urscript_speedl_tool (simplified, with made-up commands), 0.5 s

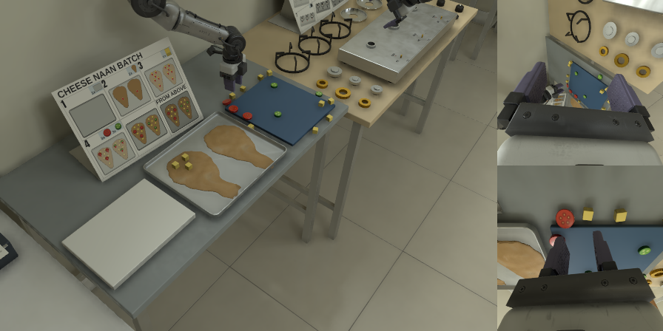R -48 985 1341, 0 100 0, 47 0 88, 39. L 461 774 1475, -54 71 46, 54 71 -46, 94. Base. Camera 1065, 0 72 69, 100 -1 0

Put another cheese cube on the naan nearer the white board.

right: speedl(in_tool([0.016, 0.123, -0.002, 0.00, 0.00, -0.05]), a=5)
right: rq_move(150)
left: speedl(in_tool([0.000, 0.000, 0.000, 0.00, 0.00, 0.00]), a=5)
left: rq_move(0)
set_base([0.000, 0.000, 0.000])
